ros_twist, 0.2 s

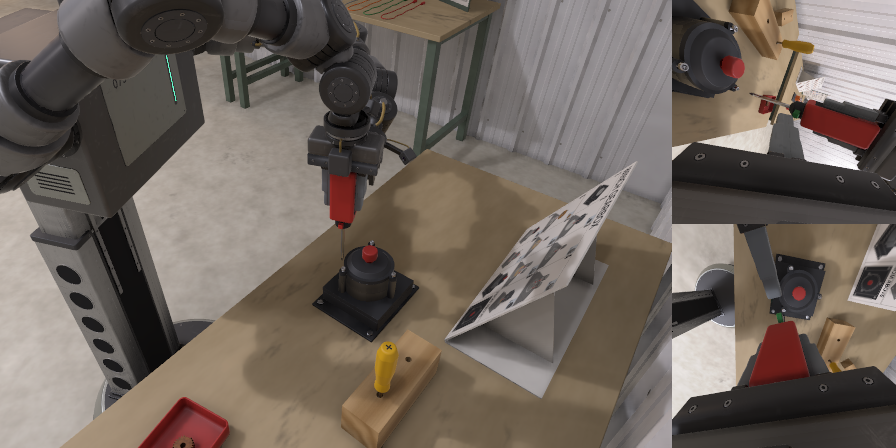R 513 -63 1121, -1 0 -100, 100 0 -1, 42. L 513 8 1069, 0 -94 -34, 0 -34 94, 0. Base. Camera 662 -694 1616, -19 74 -65, 97 26 2

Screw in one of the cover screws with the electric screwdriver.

right_twist: {linear: {x: 0.005, y: 0.000, z: -0.004}, angular: {x: 0.00, y: 0.00, z: 0.00}}
right_gripper: {position: 0.032}
left_twist: {linear: {x: 0.000, y: 0.000, z: 0.000}, angular: {x: 0.00, y: 0.00, z: 0.00}}
left_gripper: {position: 0.000}
cmd_vel: {linear: {x: 0.000, y: 0.000}, angular: {z: 0.00}}
